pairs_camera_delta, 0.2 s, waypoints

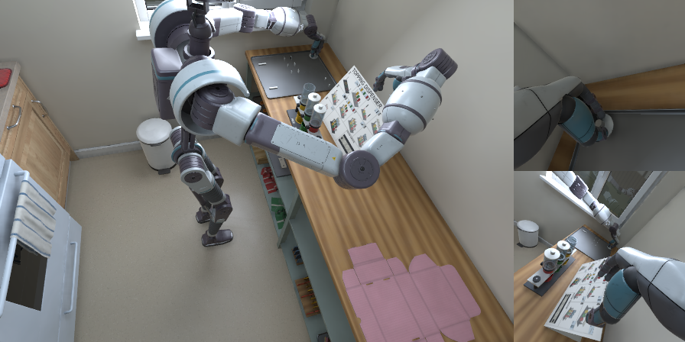R 517 -304 1184, -6 56 83, -28 -81 52, 84, tips 22 6 153, 30 110 155, 6 110 155. L 384 -778 1926, -7 56 83, -69 57 -44, 18, tips 21 -32 153, 30 -71 155, 6 -70 154. Base. Camera 2012, 7 -56 -83

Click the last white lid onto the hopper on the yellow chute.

R: position x=+0 y=-1 z=+1 rotation rx=+0.0 ry=-0.1 rz=-0.3 grip=+1 thumb thumb_x=+0 thumb_y=+0 thumb_z=+0 index index_x=+0 index_y=+0 index_z=+0 middle middle_x=+0 middle_y=+0 middle_z=+0 | L: position x=+0 y=+1 z=+2 rotation rx=-0.1 ry=+0.4 rz=+0.4 grip=-5 thumb thumb_x=+0 thumb_y=-1 thumb_z=+0 index index_x=+0 index_y=+6 index_z=+0 middle middle_x=+0 middle_y=+5 middle_z=+0 | base forward=+0 left=+0 turn_left=+0.0
